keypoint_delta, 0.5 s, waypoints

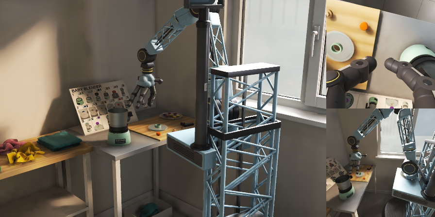R -91 559 2128, 0 100 0, -60 0 -80, 12, tips 0 -19 176, 30 124 157, 0 17 178, -30 124 157. Base. Camera 776, 0 27 96, 100 0 0

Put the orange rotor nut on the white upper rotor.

R558595524500499497505499504t500499500i500500500m500500499 B500500500
